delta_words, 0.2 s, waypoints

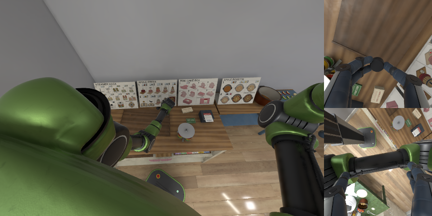R 300 202 17, 0 100 0, 54 0 84, 126, tips 0 -75 146, 12 74 147, -12 74 147. L 28 877 578, 1 100 0, -35 0 94, 22, tips 0 19 145, 12 -19 146, -12 -20 146. Base. Head 33 54. Camera 1812, 0 81 59, 100 0 0

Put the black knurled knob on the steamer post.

R up 2 L up 3 tipaway 0 close 14t500491497i500508497m500509497 B500500499
